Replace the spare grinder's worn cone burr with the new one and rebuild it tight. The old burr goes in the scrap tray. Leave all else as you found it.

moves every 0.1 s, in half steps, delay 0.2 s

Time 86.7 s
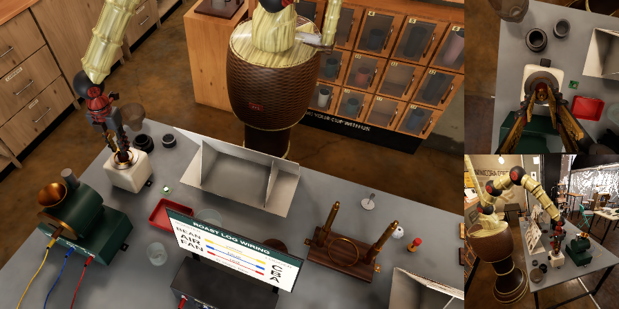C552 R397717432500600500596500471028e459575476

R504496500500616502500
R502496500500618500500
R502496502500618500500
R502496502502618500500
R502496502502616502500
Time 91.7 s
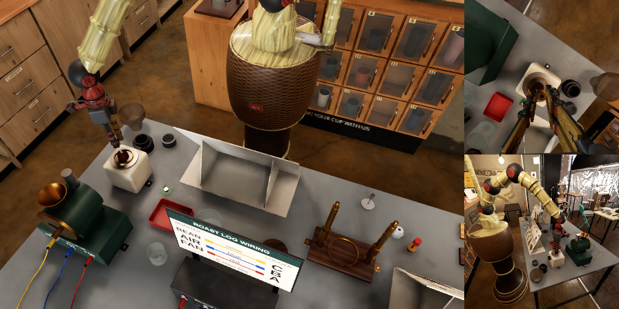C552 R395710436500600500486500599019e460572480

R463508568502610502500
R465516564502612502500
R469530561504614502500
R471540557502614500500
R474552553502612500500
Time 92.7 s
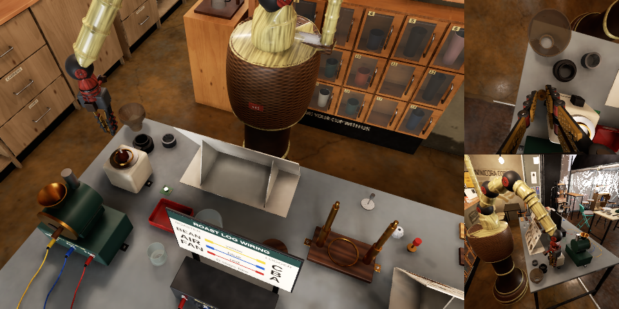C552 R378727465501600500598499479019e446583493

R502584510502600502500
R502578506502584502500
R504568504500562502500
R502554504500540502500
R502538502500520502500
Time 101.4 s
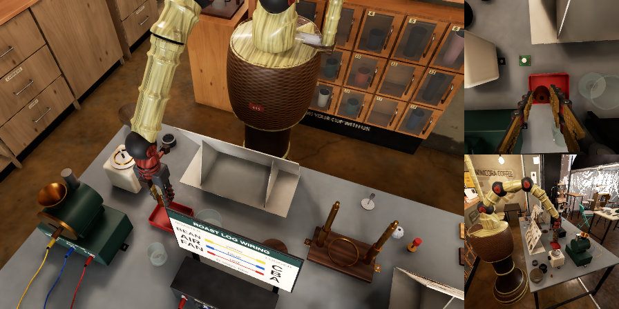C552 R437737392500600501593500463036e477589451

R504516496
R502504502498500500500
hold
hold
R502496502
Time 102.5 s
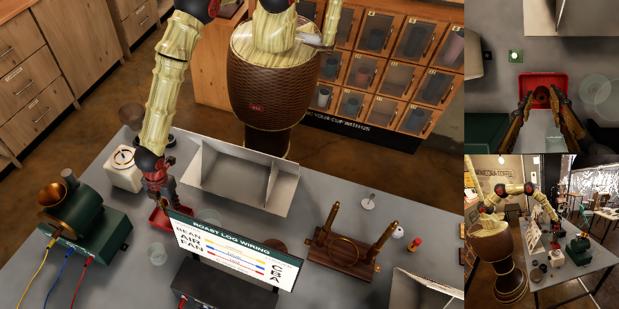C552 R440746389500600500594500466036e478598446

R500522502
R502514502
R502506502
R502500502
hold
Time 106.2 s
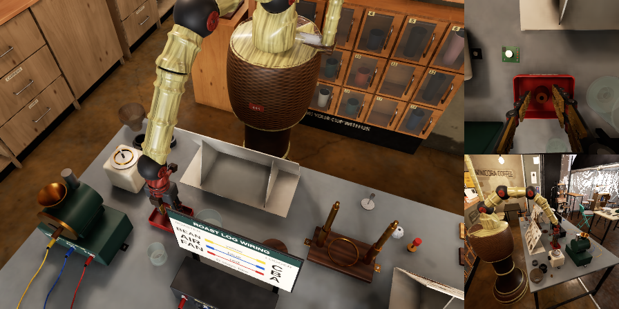C552 R440755389500600500594500466049e476605445

R514426505
R524404505496498502500
R532388505494498502500
R540378506492500500500
R546374506492500500500
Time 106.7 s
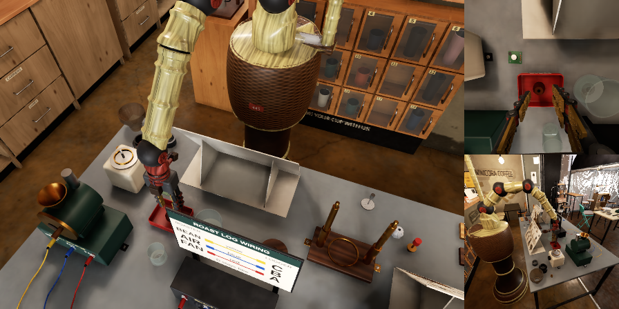C552 R443739390499600497594500467049e480592448

R550376506494498500500
R554380506494496500500
R566392507492496498500
R580404510492494498500
R596422512492490498500
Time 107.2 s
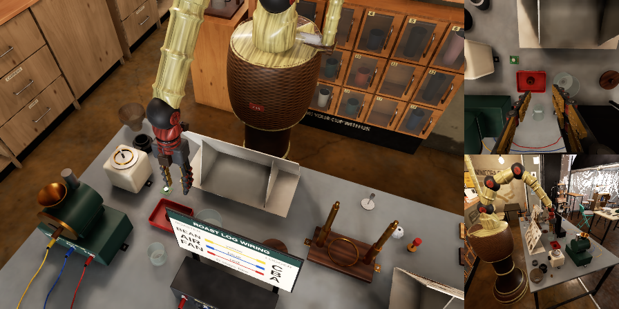C552 R455709391498599490595499468049e491566459

R608432513492488498500
R617442515492486498500
R619444515492484498500
R621446515492482496500
R621448515492482496500
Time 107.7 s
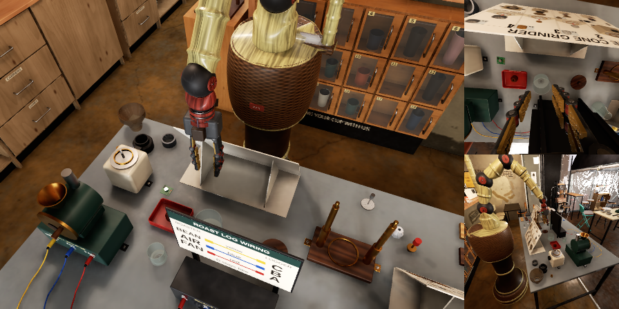C552 R480691394500598482597496477049e508549472

R622452513492480496500
R622460513492480494500
R624472508492478494500
R626486504494478494500
R628500500494476494500
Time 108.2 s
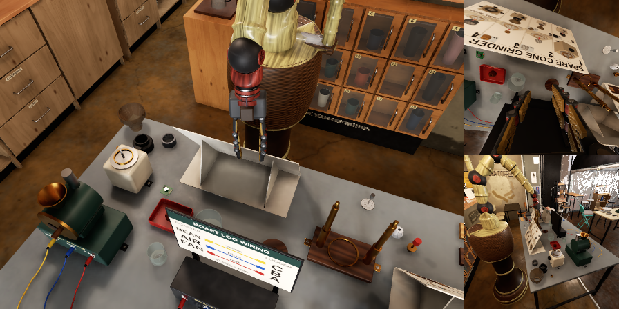C552 R511680397505597475600493494049e523539485

R630510496492476492500
R630516494492476492500
R632516496492476492500
R632514496492476492500
R632514496492476490500
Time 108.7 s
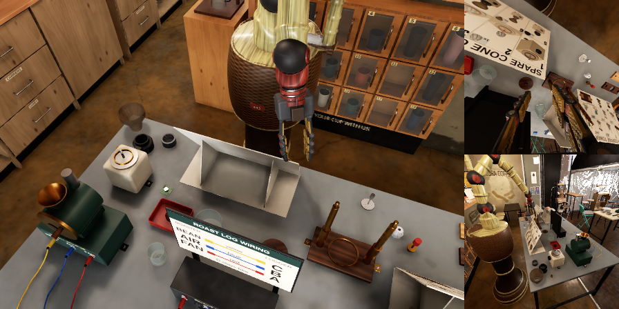C552 R544682396514595471598490514049e533539486

R630516496494476490500
R630518494494478490500
R628522492496478492500
R625528490498480494500
R615542485502482498500
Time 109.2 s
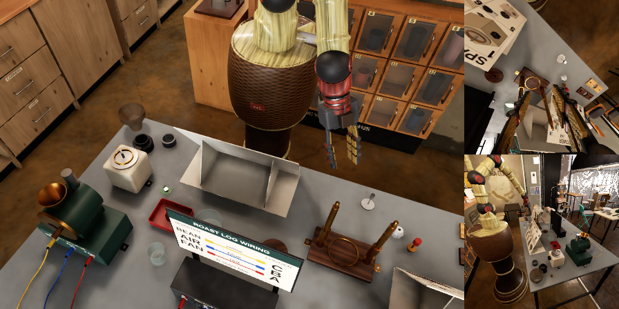C552 R577687394525592470593485533049e544544482

R607556479506484502500
R597572472510486508500
R592580468511486513500
R588588468511488515500
R586588468511490515500
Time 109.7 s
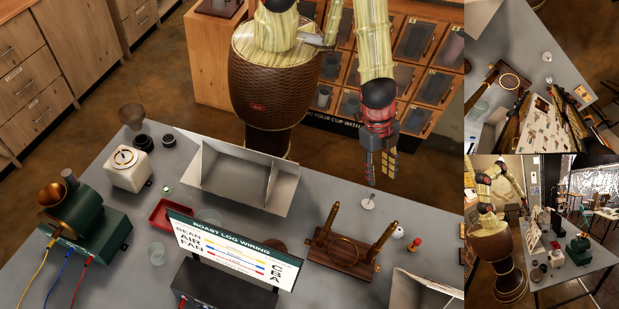C552 R604701388525594479588486545049e559555468

R577590473511492517500
R567590475511492517503
R553594478509494516500
R543594482509494516500
R531586487509496514500
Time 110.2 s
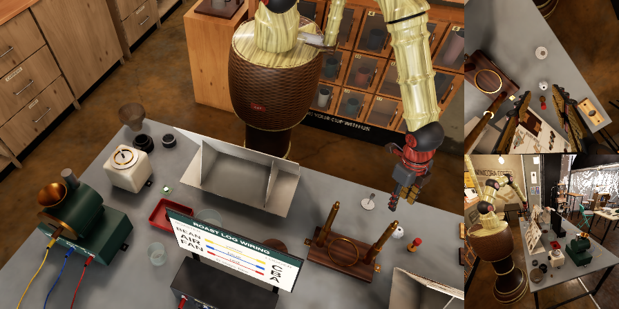C552 R625724379512599492586493551049e578578450

R525572489507498512500
R514552495504498510500
R510532498502498506500
R504512500
hold
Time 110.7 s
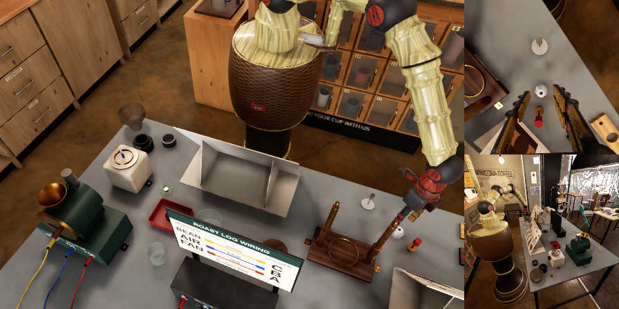C552 R632743376500600500585500553052e589602442

R498498504
hold
hold
hold
hold
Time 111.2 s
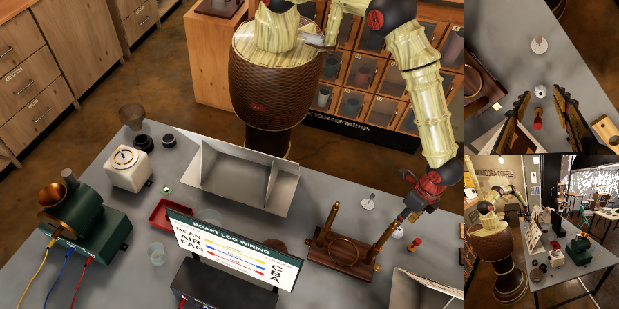C552 R632744375500600500585500553052e590604441

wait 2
R498500500
R500508496
R500520492500502500500
R502528490
R502534492
R502534494
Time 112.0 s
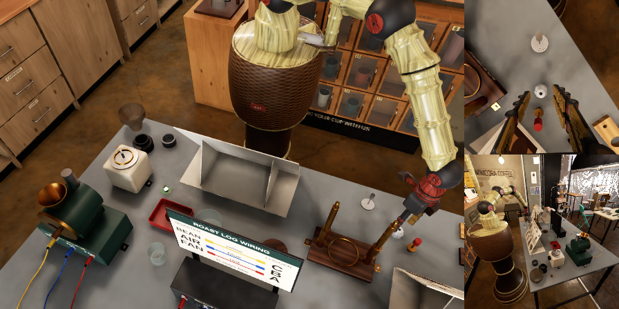C552 R632747374500600500585500553052e590607441

R500526500
R498514502
R498502504
R498498502
hold
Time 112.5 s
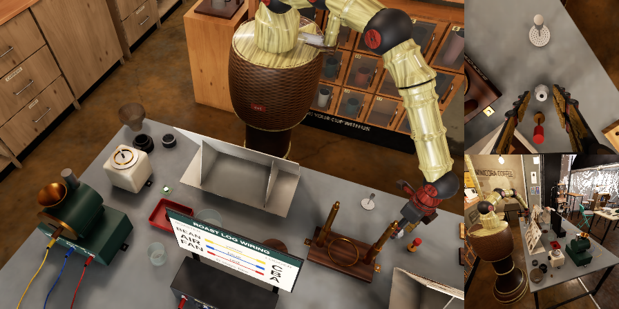C552 R633755372500600500585500553052e591615439

R500496502
hold
R500498504
R498502504
R498506504
R498506502
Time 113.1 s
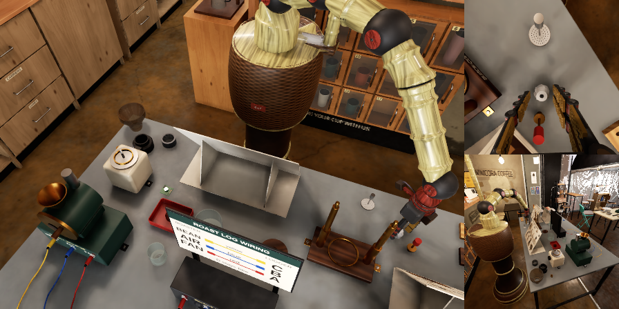C552 R633755372500600500585500553052e591616439

R500506502
R500506502
R498506504
R498506504
R498496504
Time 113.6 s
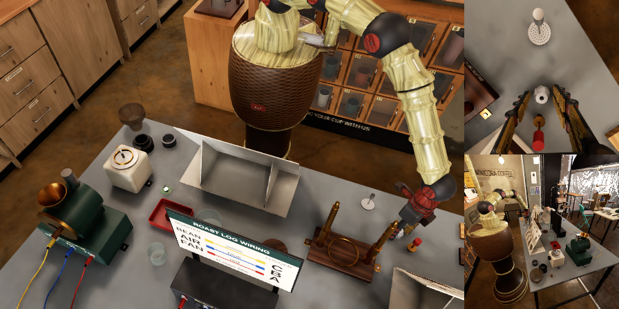C552 R633758372500600500585500553052e591618438

hold
hold
hold
hold
hold
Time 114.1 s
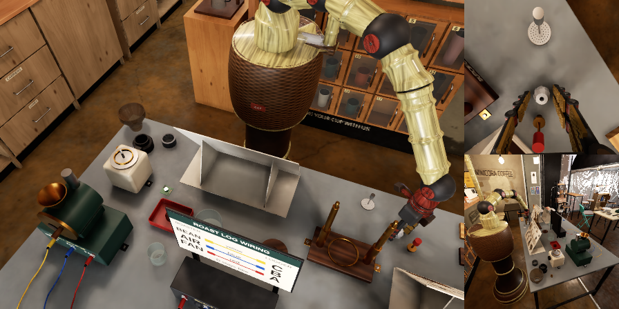C552 R633758372500600500585500553052e591618438

R498488502
R498482502500500500476
R500482502
hold
hold
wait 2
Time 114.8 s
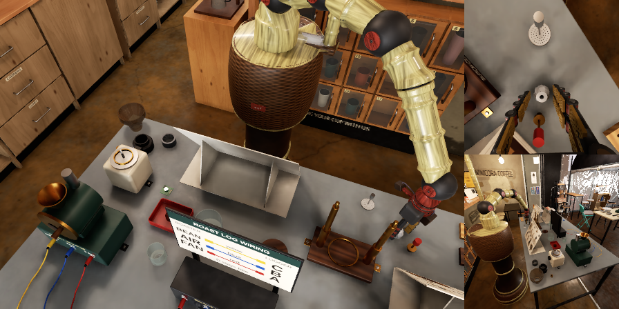C552 R633756372500600500585500553050e591616439

hold
hold
hold
hold
R498488504
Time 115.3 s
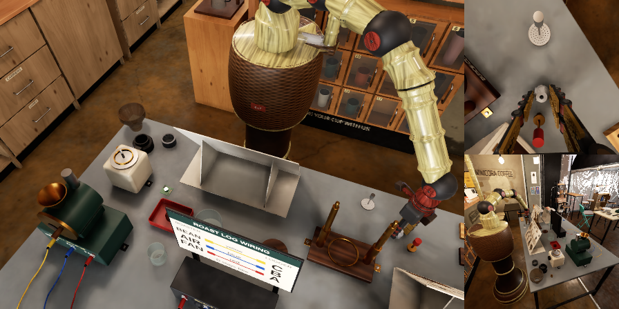C552 R633756372500600500585500553036e591617439

R496474504
R494450506498500498500
R487428511
R479404517496502496500
R471388521496502494500
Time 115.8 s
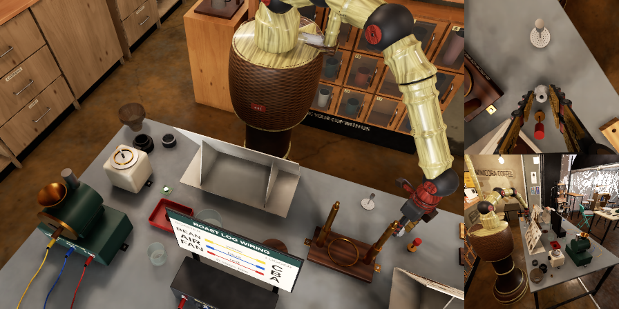C552 R632751373501600499585500553036e590612439

R463378524496504492500
R453382528496504492500
R441388531496506492500
R430394533496508492500
R418400534496510494500
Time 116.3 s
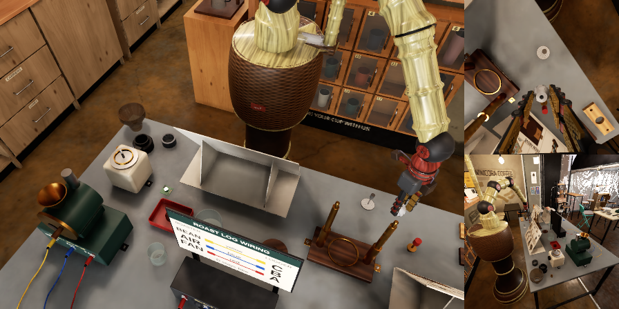C552 R623724378507600494586496551036e582585447

R412404534494510494500
R406408536494512494500
R406410536494512492500
R404416534494514492500
R400422532494514494500
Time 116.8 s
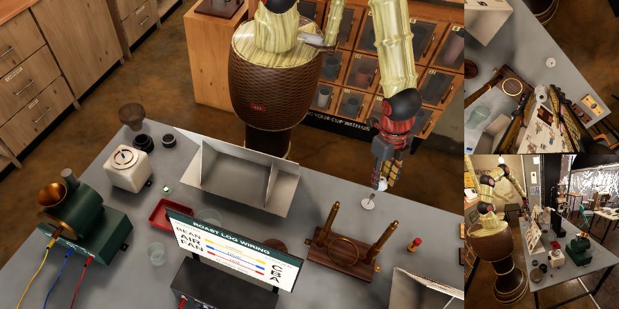C552 R602700387514598487590493543036e565559461

R395436529494518494500
R387450529494520494500
R379464527494522494500
R373470524494524494500
R371476524492526496500
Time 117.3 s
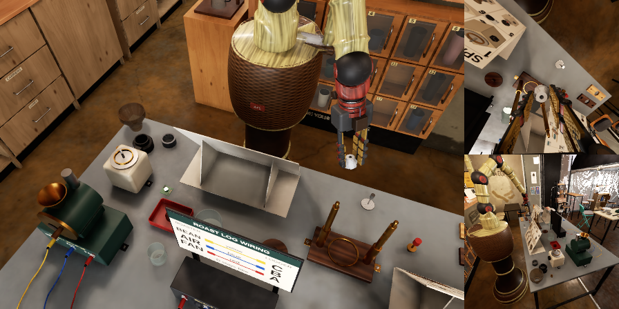C552 R576685394519596479595488530036e548544478

R371476522490526496500
R371478522490526496500
R371478522492528496500
R369480524492530498500
R369482524492530500500
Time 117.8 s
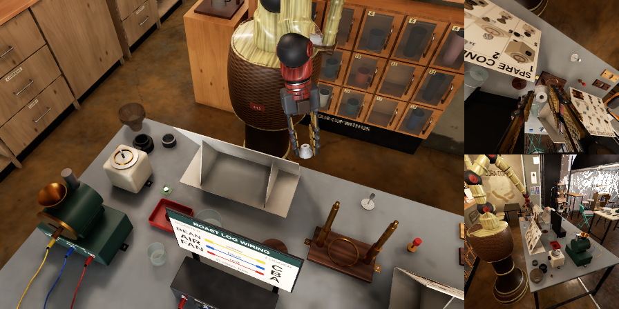C552 R544679400519593467598484510036e534539492

R369486524496530500500
R369490524500530502500
R369498524504532502500
R369504526508532504500
R369508528512530505500
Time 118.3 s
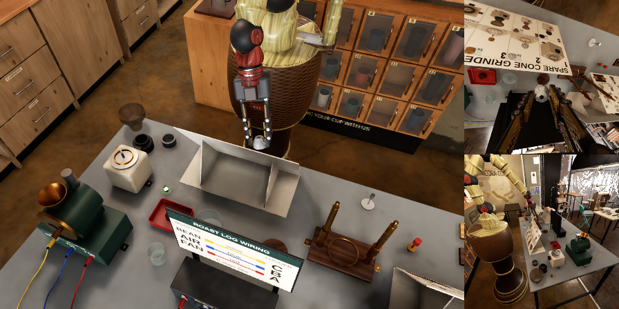C552 R511676406511591460597482485036e526538501

R367510528514530505500
R367510528514530503500
R367510528514530503500
R369510530514528501500
R369510530514528501500
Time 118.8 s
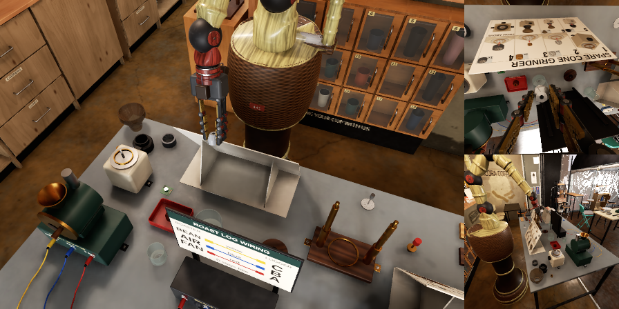C552 R479679412501595468590486459036e516538497

R369510530514528501500
R369512530514526501500
R373520530514524501500
R377530528514522499500
R383542531514522499500
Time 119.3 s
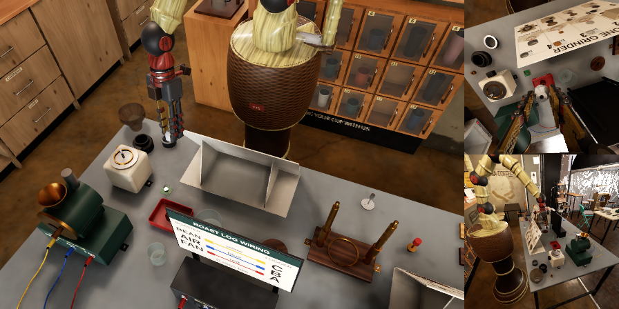C552 R446683419496598480578490439036e500542491

R386552531514520499500
R392562531512518499500
R394566531512516499500
R400566532512516497500
R409564528510514496500
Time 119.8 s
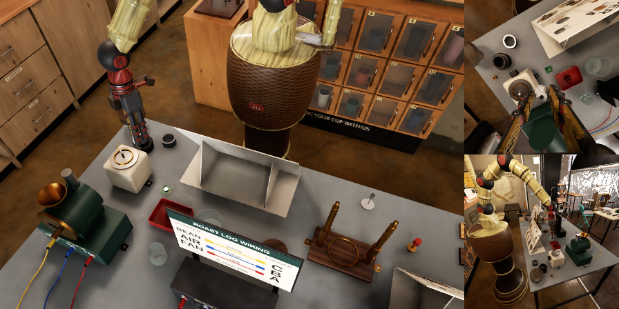C552 R417696427497600492566496425036e480555483

R427556523508512498500
R447544518506508500500
R473528511
R492516506502502502500
R500504502
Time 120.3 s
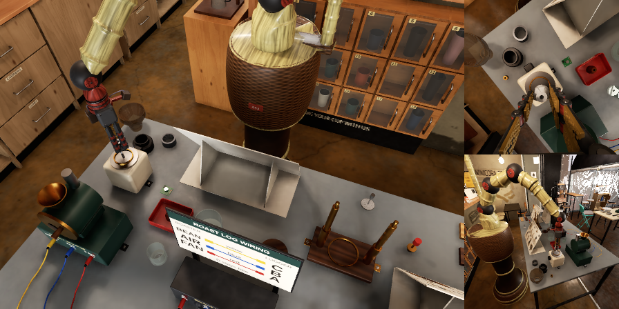C552 R397710432501600500558499419036e463572479

hold
hold
hold
hold
hold
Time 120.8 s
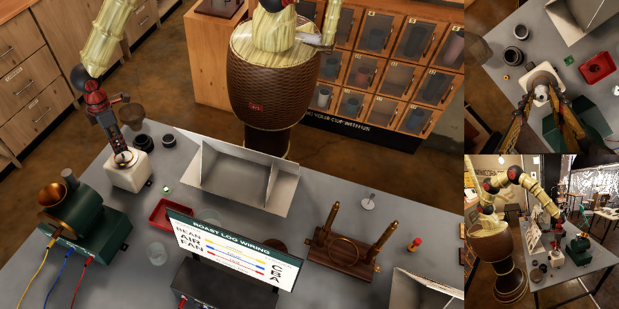C552 R397712433500600500558500418036e461574479

R506496500
hold
hold
hold
hold
R502498500
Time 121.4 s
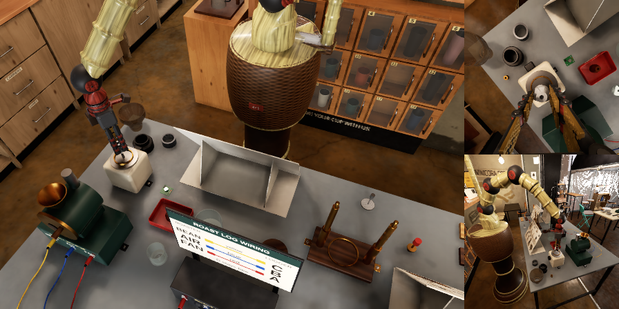C552 R397712432500600500558500418036e461574479

R502500498
R502502498
R502504500
R504506502
R504508502
R504508502
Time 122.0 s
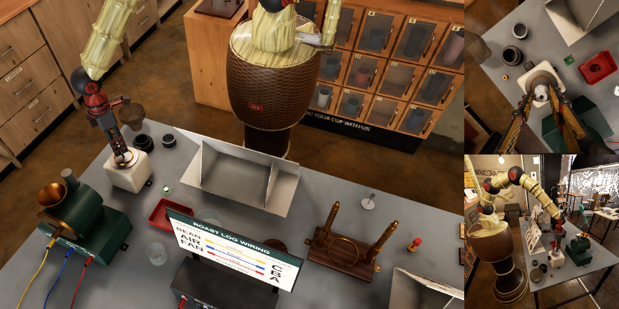C552 R397714432500600500558500418036e461575478

R502508500
R502506500
R502506500
R504506502
R504506502
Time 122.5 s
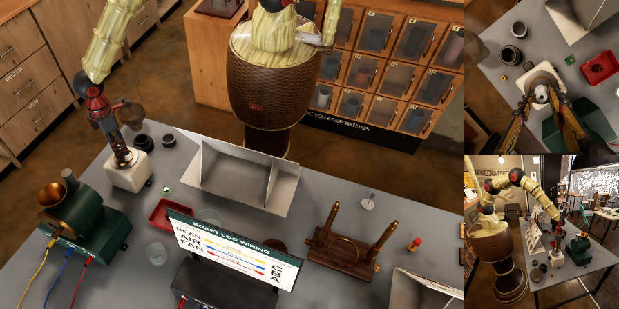C552 R397717432500600500558500418036e460577477

R504508502
R504508502
R502508502
R502506502
R504506502
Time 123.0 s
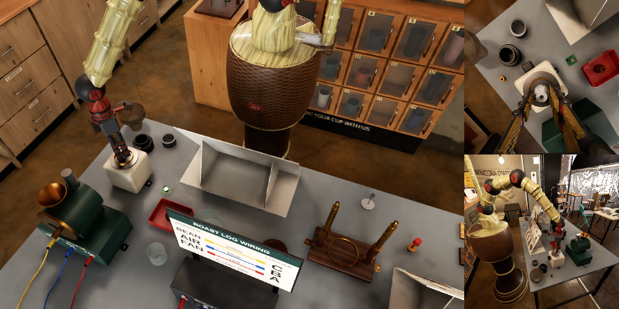C552 R397720432500600500558500418036e459579477

R504506500
R502506500
R502508500
R502508502
R504508502
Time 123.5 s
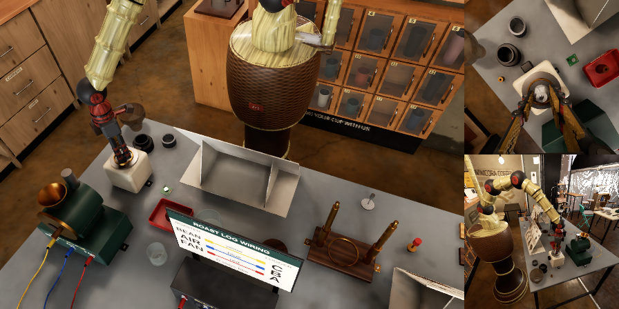C552 R397723432500600500558500418036e458581476

R504494502
hold
hold
R502496500
hold
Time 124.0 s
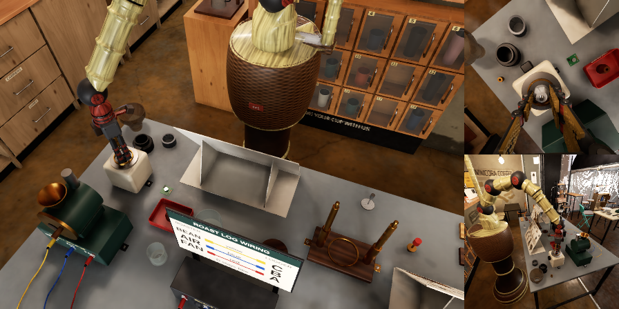C552 R397724432500600500558500418036e458582476

hold
R504496502500500500516
hold
hold
hold
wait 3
